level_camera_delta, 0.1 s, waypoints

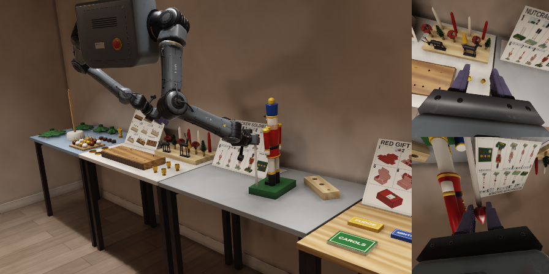R 196 482 1870, 41 29 87, -91 0 42, 27. L -282 453 2323, 52 68 52, 70 0 -71, 47. Base. Camera 1532, -2 23 97, 100 7 0

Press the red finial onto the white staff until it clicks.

R500509500501501500473 L500500500501500500500 B500500500
